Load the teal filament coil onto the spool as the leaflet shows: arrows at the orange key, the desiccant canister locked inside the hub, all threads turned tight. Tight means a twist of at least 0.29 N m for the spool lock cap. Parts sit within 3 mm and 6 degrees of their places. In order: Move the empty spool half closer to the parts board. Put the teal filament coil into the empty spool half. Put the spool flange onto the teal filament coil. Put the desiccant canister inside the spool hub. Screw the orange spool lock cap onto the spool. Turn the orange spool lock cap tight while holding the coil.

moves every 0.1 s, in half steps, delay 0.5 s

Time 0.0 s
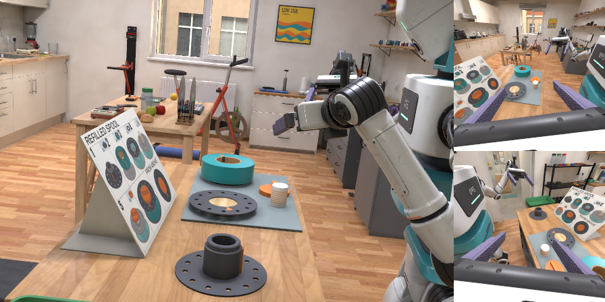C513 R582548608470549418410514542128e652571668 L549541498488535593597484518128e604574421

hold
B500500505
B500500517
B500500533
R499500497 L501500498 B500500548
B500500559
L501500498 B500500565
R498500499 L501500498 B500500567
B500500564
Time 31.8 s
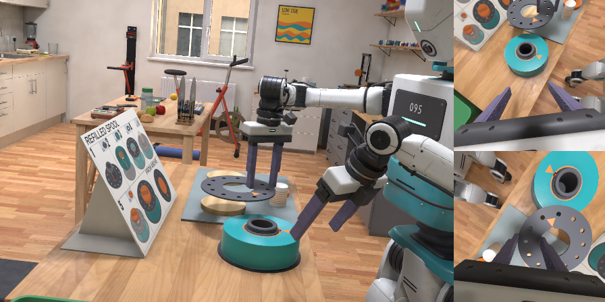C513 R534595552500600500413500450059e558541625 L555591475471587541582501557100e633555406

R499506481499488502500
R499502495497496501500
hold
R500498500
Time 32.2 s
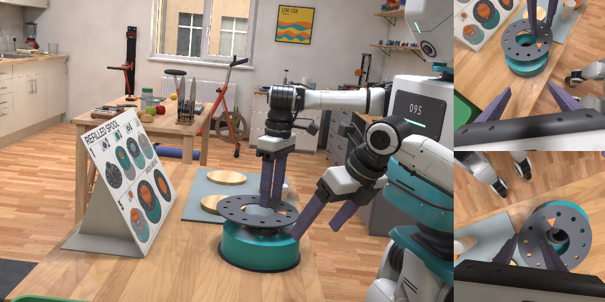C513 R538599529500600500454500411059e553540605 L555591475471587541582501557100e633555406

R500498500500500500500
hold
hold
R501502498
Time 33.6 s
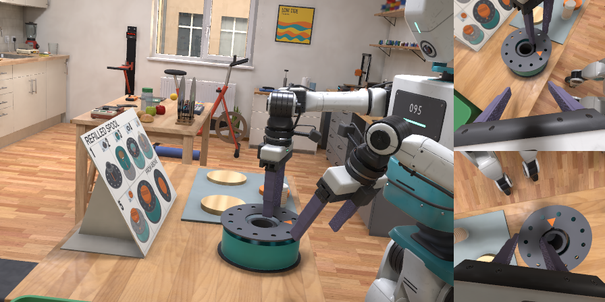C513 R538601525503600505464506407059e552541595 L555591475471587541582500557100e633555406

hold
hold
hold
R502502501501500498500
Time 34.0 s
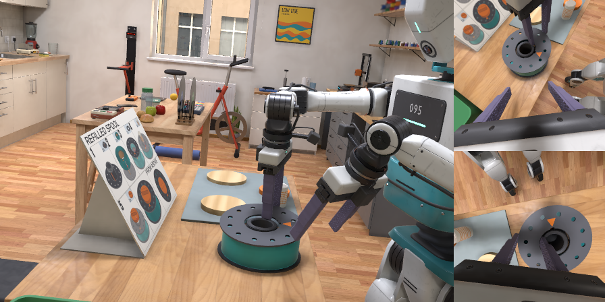C513 R538602525504599511464512407059e552540591 L555591475471587541582500557100e633555406

hold
hold
R502494504499502502500
R501484510498508503500
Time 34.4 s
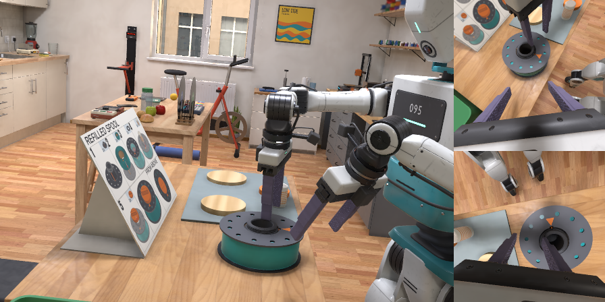C513 R538602525504599512464512407068e552540590 L555591475471587541582500557100e633555406

R502474524490520513500
R506470541482534522503 L502500501
R509472559471550529500
R511476572464560530504
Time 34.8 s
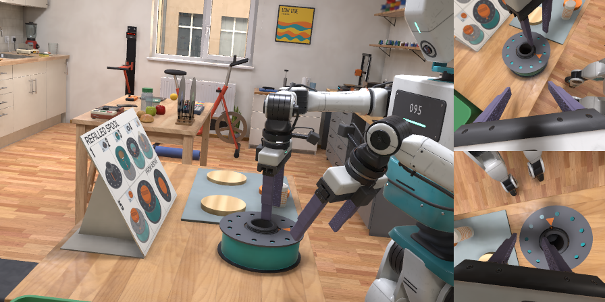C513 R538602525505599512464513408068e552540590 L555591475471587541582500557100e633555406

R514482583465568524500
R515484590469574514500
R516492595475580504500
R517498601481584493500
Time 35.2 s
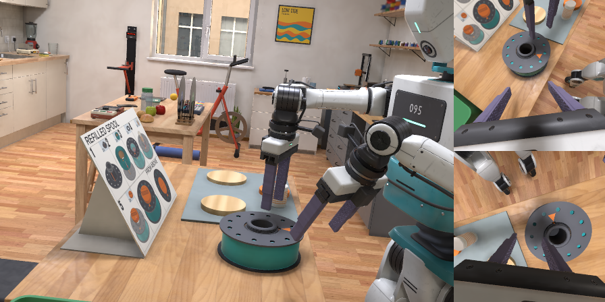C513 R539597530496600504450502414068e552538601 L555591475471587541582500557100e633555406

R517500601483586485500
R517502601482584480500
R517506598480580474500
R515506592481576470500
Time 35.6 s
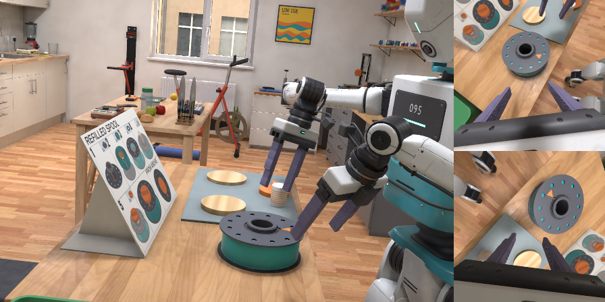C513 R542592548473595486417470453072e561540631 L555591475471587541582500557100e633555406

R512506574486562473500
R508504553492546479500
R503502530496526486500
R502502513499510495500
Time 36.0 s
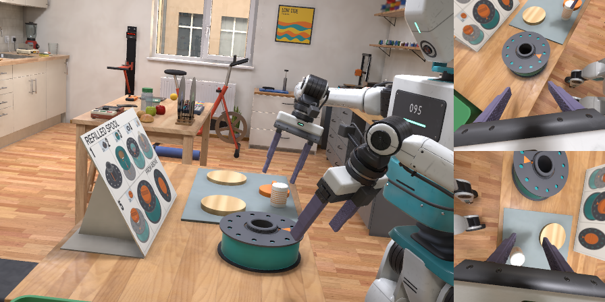C513 R546592570473596489405475517072e575541650 L555591475471587541582500557100e633555406

hold
hold
R500500500
hold
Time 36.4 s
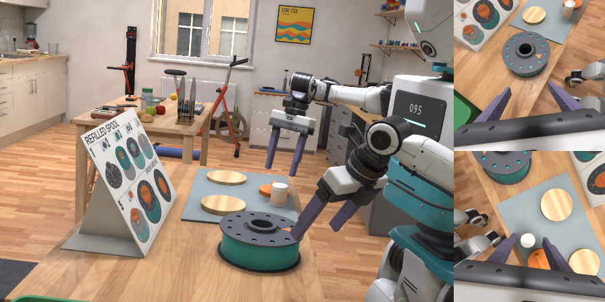C513 R549593586487598487421498562072e590538662 L556591475471587541582500557100e633555406

hold
R501510498
R502522497
R503536495500498500500
R503544495
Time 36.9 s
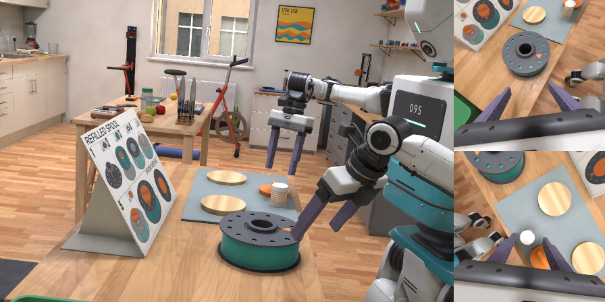C513 R549593588488598487424500565072e592538663 L555591475471587541582500557100e633555406

R500540496500498500500
R499530497
R500520500
R500510500
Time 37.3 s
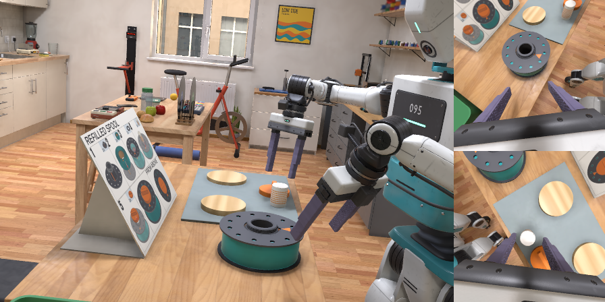C513 R549596588488598487424500565072e592539663 L555591475471587541582500557100e633555406

hold
hold
R500500500500500500460
R500500500500500500460
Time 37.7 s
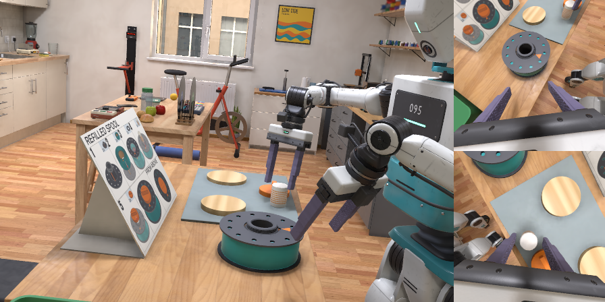C513 R550604587489598487423500564072e592541662 L555591475471587541582500557100e633555406

R500500500500500500460
R500500500500500500460
R500500500500500500490
R500500500500500500490
R500500500500500500490
R500494500
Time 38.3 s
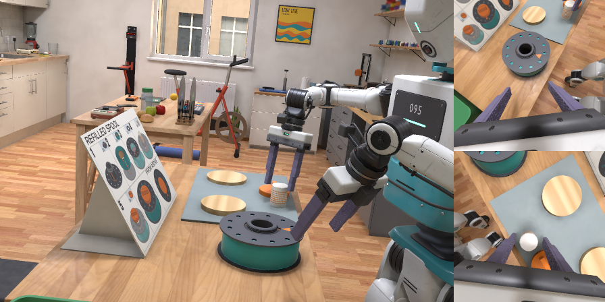C513 R550605587489598487423500564064e592541663 L555591475471587541582500557100e633555406

R500484500
R500466500e497486498
R500448500
R502432501
R500426500 L500500500
R500434500
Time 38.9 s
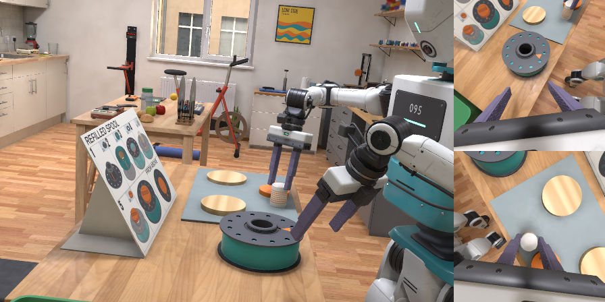C513 R550605587489598487423500564048e592541663 L555591475471587541582500557100e633555406

R500450500
R500472500
R498488499
hold
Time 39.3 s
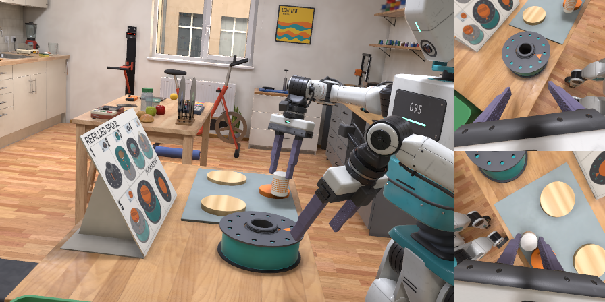C513 R550594587488598486423500564048e591538662 L555591475471587541582500557100e633555406

hold
hold
R497498485
R493496464500502500500
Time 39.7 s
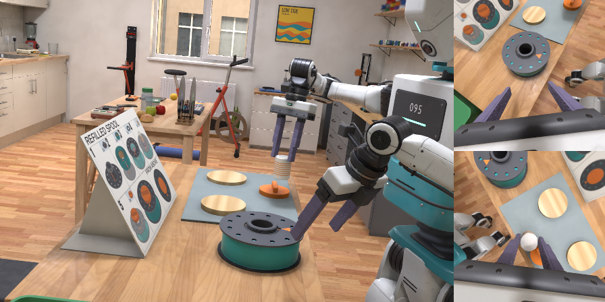C513 R550583587489598487423500564048e589536661 L555591475471587541582500557100e633555406

R485494435500504500500
R478492411500504500500e416500425
R475490393500506500500e410496408
R474492383499506502500e416494395
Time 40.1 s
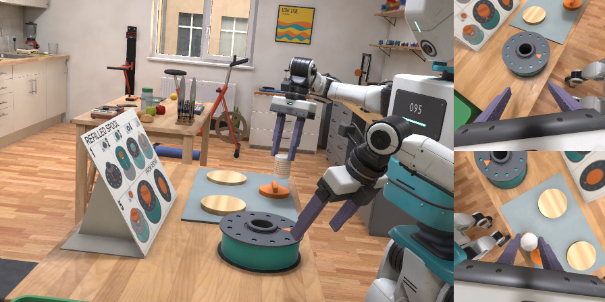C513 R549582587489598487423500564048e589536661 L555591475471587541582500557100e633555406

R472494382499506502500
R472496382499506502500
R473500380497506501500
R473506380497506501500
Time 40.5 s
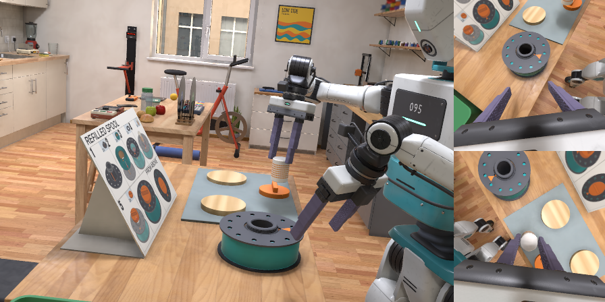C513 R546581570489599487425500566048e575537651 L555591475471587541582501557100e633555406

R472512382496508502500
R473518384498506503500
R475520397499506502500
R479518413
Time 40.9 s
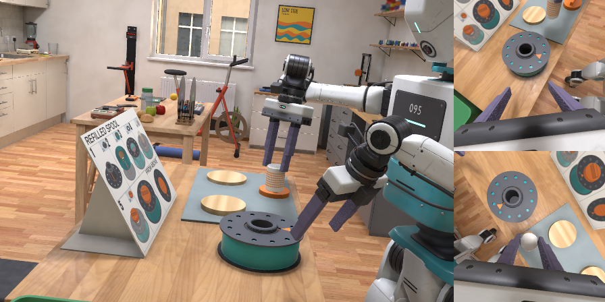C513 R539580544489599489428500570048e558536626 L555591475471587541582501557100e633555406

R486512445496502502500
R491506472
hold
R498502499500500500500
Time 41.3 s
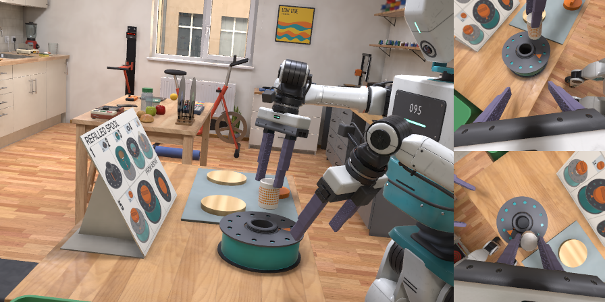C513 R534583519488599489432500573048e552535601 L555591475471587540582501557100e633555406

hold
R500500500
hold
hold
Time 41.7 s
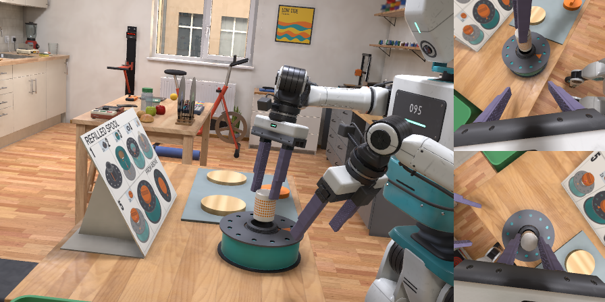C513 R531585508487598488433500575048e552535588 L555591475471587541582501557100e633555406

R500502500
R500506500
R500512500
R498518499
R498526499
R500532500
R502538501502500501500
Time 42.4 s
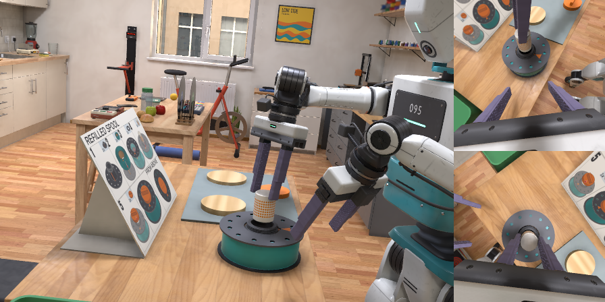C513 R531586508487598488433500575048e552535588 L555591475471587541582500557100e633555406

R500542500
R500542500
R500536500
R500522500
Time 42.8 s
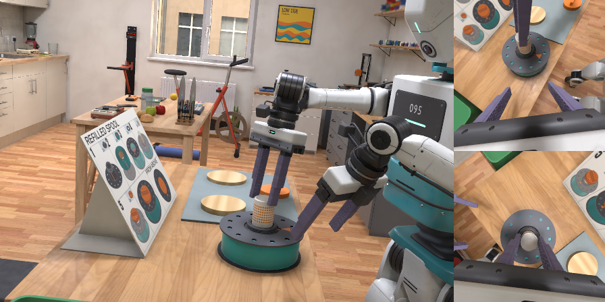C513 R531590508487598488433500575048e552537588 L555591475471587541582500557100e633555406

R500512500500500500510
R500506500
hold
hold
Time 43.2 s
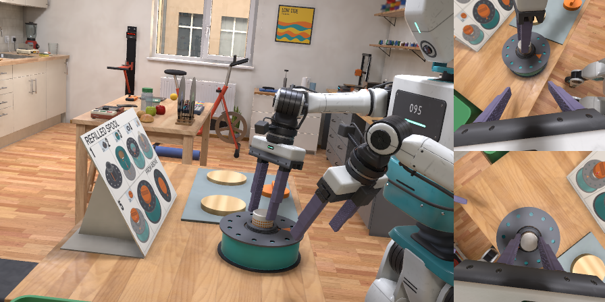C513 R531599508486599489433499575048e552542589 L555591475471587541582500557100e633555406

hold
hold
hold
hold
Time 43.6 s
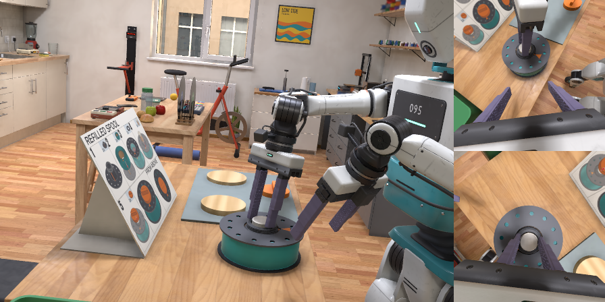C513 R531602508486598489433499575057e553543589 L555591475471587541582500557100e633555406

R501494503
R501484510499494502509
R505474531501482505500
R509470556503466511523
R513470584505448519500
R517474605507436523510
R519480618512430523500
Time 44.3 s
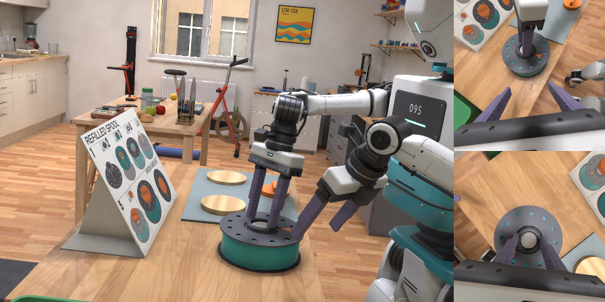C513 R531601508486598489433499574058e553543589 L555591475471587541582500557100e633555406

R520486621517428522503
R520490623524428519500
R519494625530426515500
R520498628534426513500
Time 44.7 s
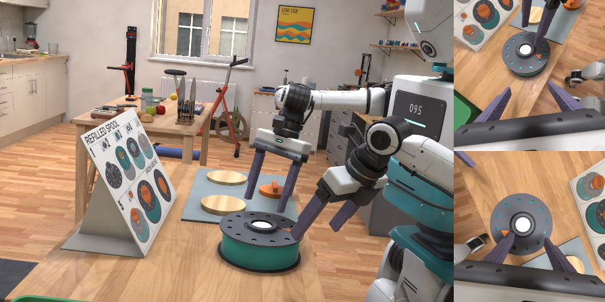C513 R533595523479597486414488550090e553540603 L555591475471587541582500557100e633555406

R520502628536426510500e572482595
R520502628536426505500e581484592
R520502628535426500500e592492584
R521504626531424490500e594496574
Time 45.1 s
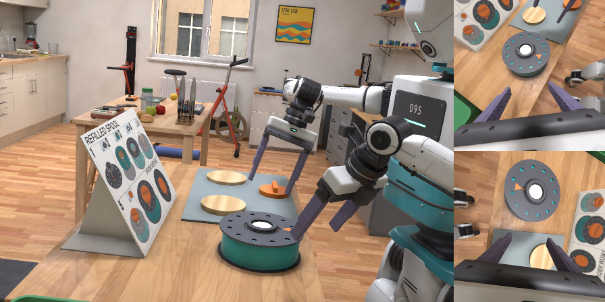C513 R538592549471595485405470495094e561537631 L555591475471587541582500557100e633555406

R521506626528424480500
R519506622522426474500
R518506615515430470500
R514506594511442474500
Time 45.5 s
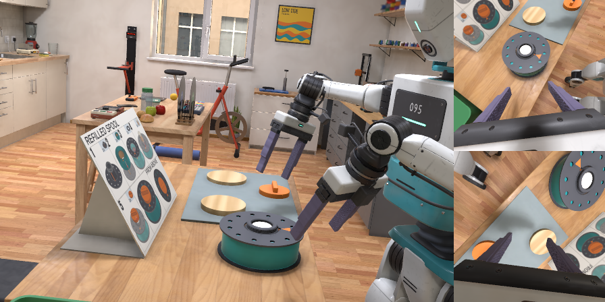C513 R543592577470595493427472438094e577534653 L555591475471587541582500557100e633555406

R510504566507458481500
R507502536503478490500
R501500514502492497500
R500500504
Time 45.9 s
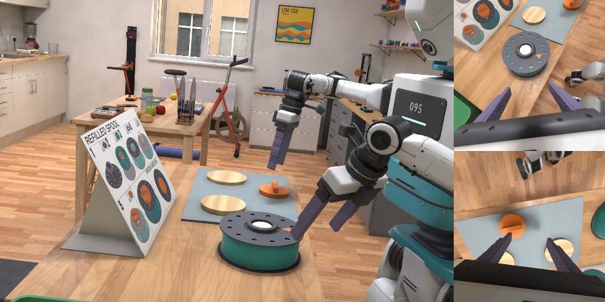C513 R547593604488599498471494404094e597533666 L555591475471587541582500557100e634555406

hold
hold
hold
hold
